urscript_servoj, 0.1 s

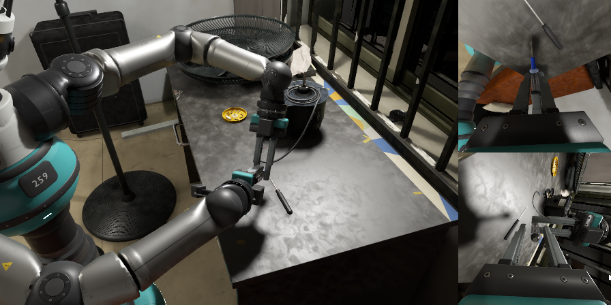R joints 69 -3 -85 69 -71 38 -138, 369 310 120, -13 86 -49, -8 49 87, 37. L joints 64 83 -70 92 117 -76 -77, 364 339 108, 8 -50 -86, 99 16 -1, 16. Torso joints 160. Camera 635 -219 698, -41 65 -64, 87 50 -6
servoj([1.2113, -0.0609, -1.4886, 1.2040, -1.2425, 0.6561, -2.4084]) # right
rq_move(136) # right
servoj([1.1104, 1.4528, -1.2177, 1.6097, 2.0358, -1.3317, -1.3504]) # left
rq_move(203) # left
set_torso([0.160])

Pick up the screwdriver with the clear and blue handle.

servoj([1.2081, -0.0662, -1.4922, 1.2036, -1.2482, 0.6472, -2.4052]) # right
rq_move(159) # right
rq_move(255) # left
